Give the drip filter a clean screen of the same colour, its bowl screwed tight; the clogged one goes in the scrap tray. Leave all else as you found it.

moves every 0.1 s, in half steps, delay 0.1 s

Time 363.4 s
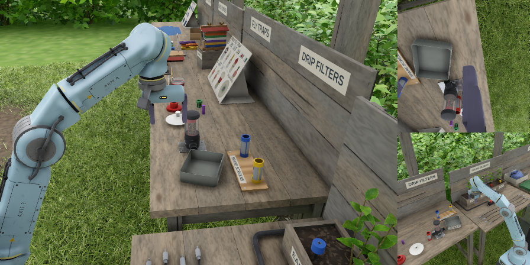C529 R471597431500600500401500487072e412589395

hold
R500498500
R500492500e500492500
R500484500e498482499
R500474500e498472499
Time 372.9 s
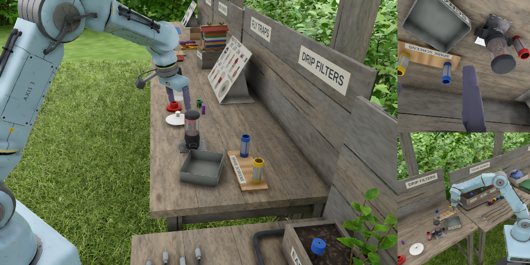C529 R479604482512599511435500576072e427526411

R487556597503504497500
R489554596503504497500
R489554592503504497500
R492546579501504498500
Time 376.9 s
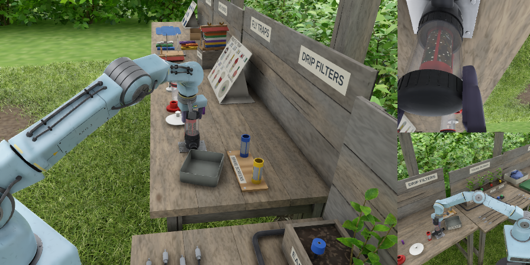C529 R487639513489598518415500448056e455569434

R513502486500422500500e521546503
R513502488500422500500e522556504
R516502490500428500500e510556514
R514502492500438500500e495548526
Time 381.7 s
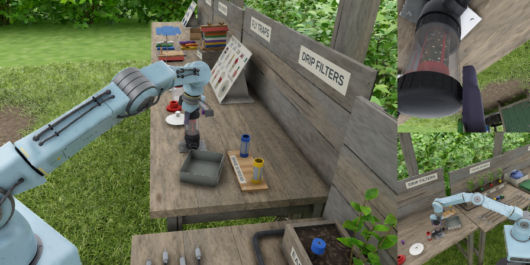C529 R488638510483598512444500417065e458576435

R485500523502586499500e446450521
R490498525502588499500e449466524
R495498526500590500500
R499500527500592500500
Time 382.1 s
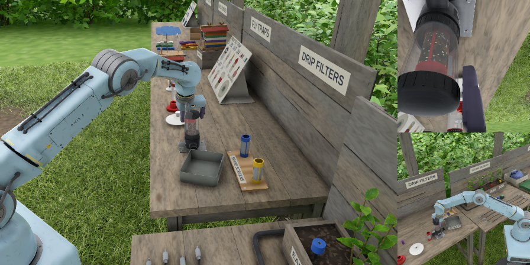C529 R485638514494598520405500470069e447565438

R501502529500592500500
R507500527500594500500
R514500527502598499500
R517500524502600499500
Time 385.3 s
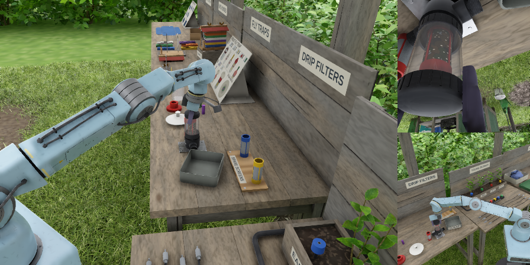C529 R491638509480598504482500402056e456585440

R482498503500566500500e495436474
R476502513500578500500e473434493
R477500516502584499500e456434508
R486498518502586499500e453452519
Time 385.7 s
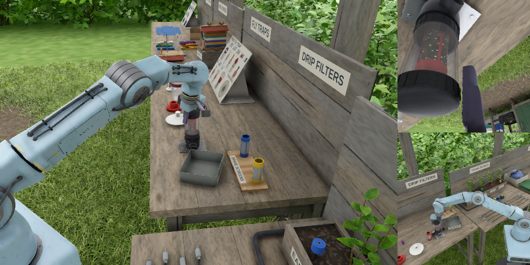C529 R487638510484598514435500424069e455572435

R492498523500588500500e456470520
R493502527500590500500
R497500526502590499500
R499500527502592499500
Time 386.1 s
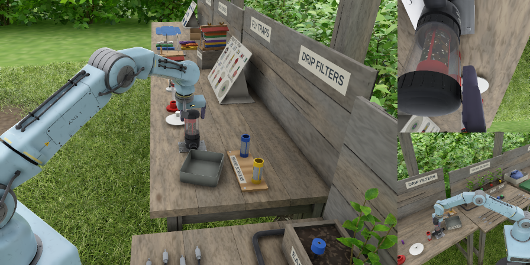C529 R485638515497598521402500482069e445564439

R505500528500594500500
R512500528500596500500
R517500524500598500500
R522500519502598499500
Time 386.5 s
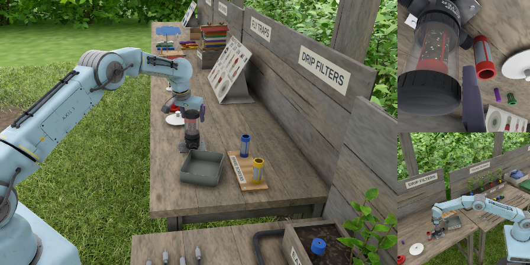C529 R487638521511598518414500552069e436566447

R525502514502596499500
R522502506500582500500
R516502500500556500460
R505500495500508500460
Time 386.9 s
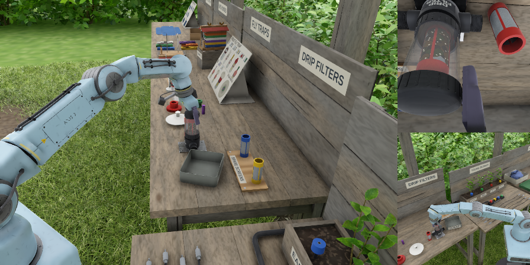C529 R492638524520598507464500593069e433579454

R492498494501464502460
R485498492500428500460
R482500488500408500490
R483500484498402501490
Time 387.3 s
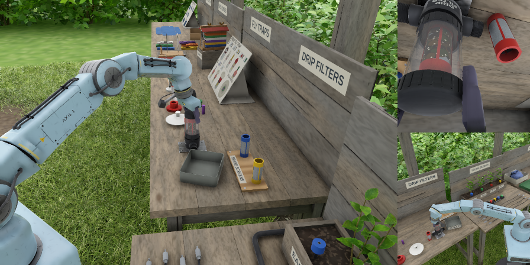C529 R490638522516598514436500577056e434574452

R485500481498402501490
R490500478500404500500
R494500477499404498500
R498498476498406499500
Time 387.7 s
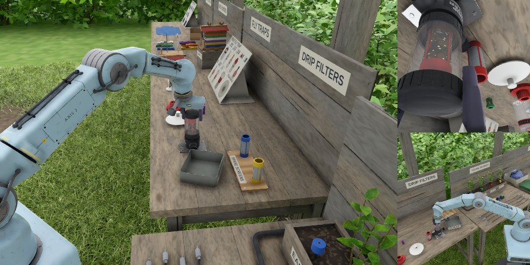C529 R487638518503598521401500513056e440565444

R502498477498408499500
R506498478499410498500
R509500479499412498500e541528483
R513498480500412500500e547542481
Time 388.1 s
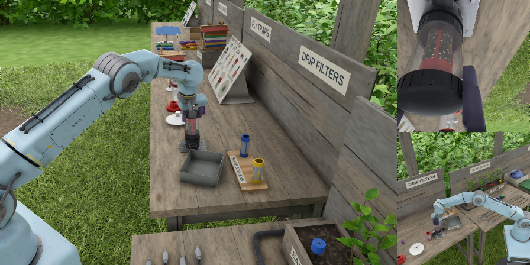C529 R487638513489598517415500447056e448567439

R514498484500416500500e544554488
R517498487500420500500e532562496
R518498489500430500500e514558513
R514498492500442500513
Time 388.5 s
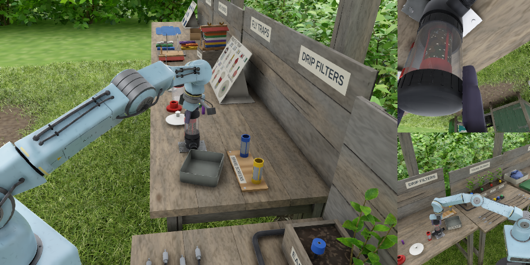C529 R490638510481598508463500407056e456578436

R505498495500482500500
R493500498502528499500
R484500502502560499500e502440470
R479500508500576500500e482434486
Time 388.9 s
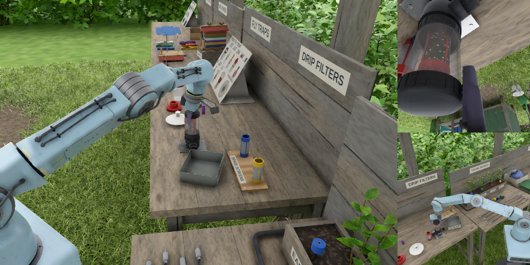C529 R490638509481598508464500407069e457580437

R479500514500582500500e462438504
R484500519502586499500e447446518
R489498522502588499500e448460522
R493498527502590499500
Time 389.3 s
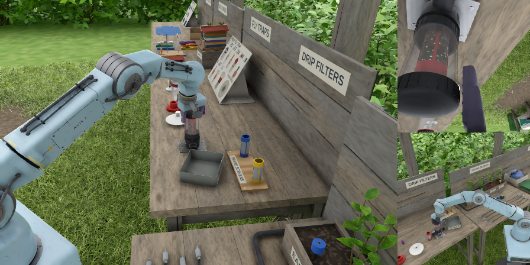C529 R486638512489598518416501446069e450567437

R495500528500590500500
R499502527501592502500
R503500528502594499500
R511500526500596500500
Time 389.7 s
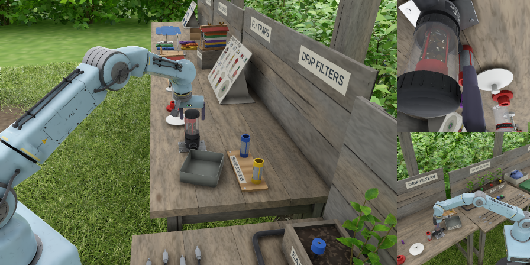C529 R485638518503598521401500514069e441563442

R515500525500598500500
R520502521500600500500
R525500516502598499500
R522500506502584499500
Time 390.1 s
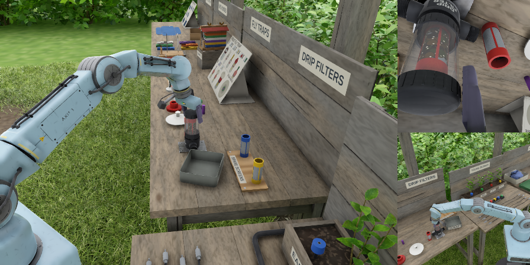C529 R489638523516598513437500577069e434571451

R518502499500564500460
R507500496500520500460
R497502495500472500460
R485498492500434500460
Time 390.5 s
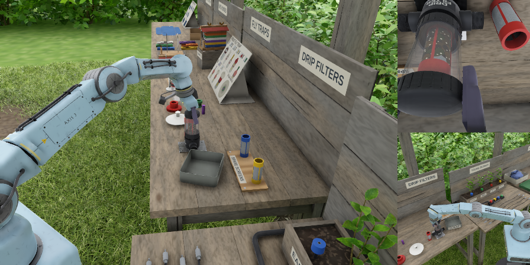C529 R492638523520598508464500593057e434580454

R480498489498410501490
R481498484498402501490
R485498481498402501490
R488498478499402498500
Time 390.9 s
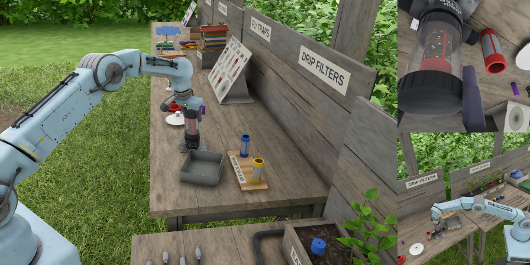C529 R488638520509598519410500544056e437567446

R492498477499402498500
R498498476498404499500
R502498475498406499500
R506498476499408498500
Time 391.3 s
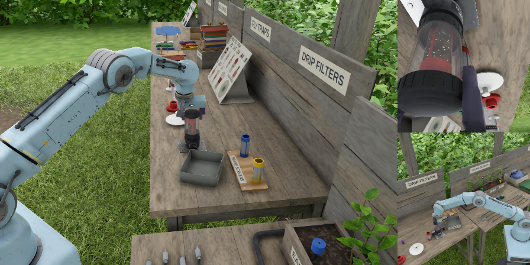C529 R486638516496598520402500482056e443565441

R509498479500410500500e540528481
R511498480500412500500e547540481
R514498484500416500500e544550486
R517498485500418500500e536560496
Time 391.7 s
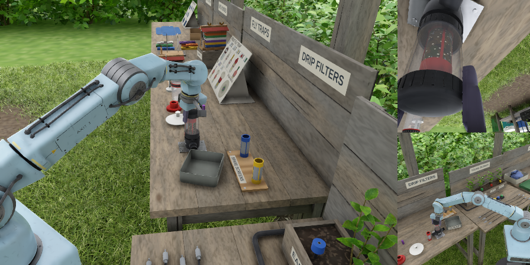C529 R488638511484598513435500424056e452570437

R518496489500426500500e517560510
R516496491500438500500
R511498495500460500500
R506498498502482499500
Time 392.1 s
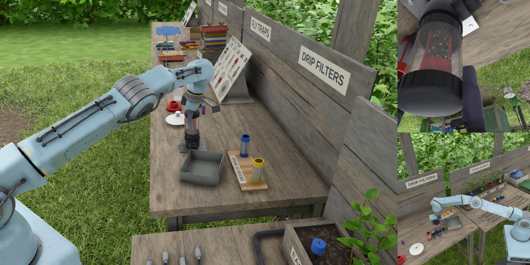C529 R491638509480598504480500402056e456582439

hold
hold
R497498497502524499513
R489498497502548499500
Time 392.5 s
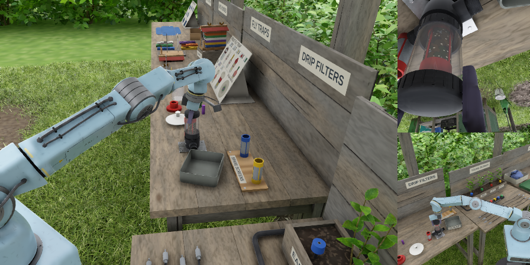C529 R491638509480598504482500402057e456584440

R482498503502566499500e499438473
R478500512502578499500e477434490
R479500516502584499500e456436508
R484498519502586501500e453450517
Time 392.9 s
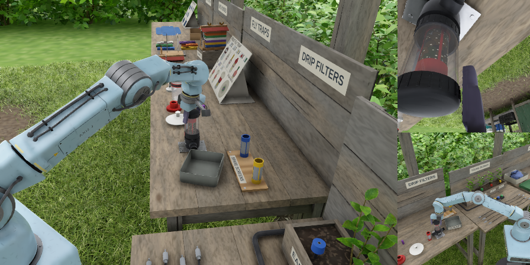C529 R487637510485598514435501424069e455571435

R490500523501588502500e458470520
R493500527500590500500
R495500528500590500500
R500500529502592499500
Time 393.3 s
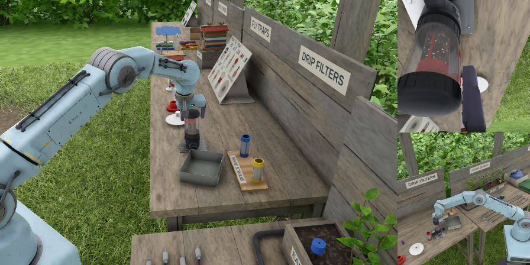C529 R485637515496598521402500482069e445564439

R507500527502594499500
R512500528500598500500
R515500525500600500500
R522502519500600500500
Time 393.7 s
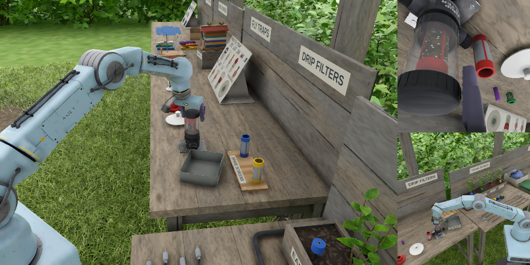C529 R487638521511598518414500552069e437566446

R526500512500596500500
R522502506502580499500
R515502500502556499460
R505498495500508500460
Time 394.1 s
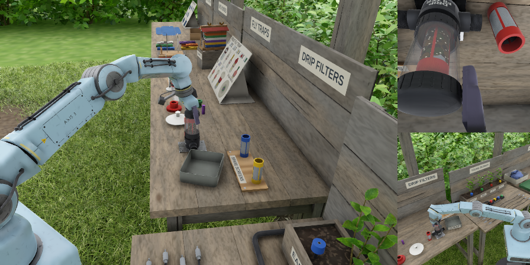C529 R492638524520598508464500593069e434578453

R496500493498464501460
R485500492500428500460
R482500488500408500490
R483500484498402501490
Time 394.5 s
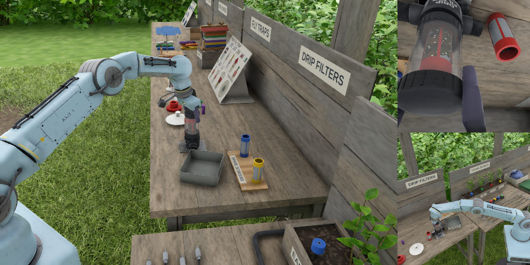C529 R490638522516598514435500576056e434573451

R485500481498402501490
R490500478498404501500
R494500477498404499500
R498500476498406499500
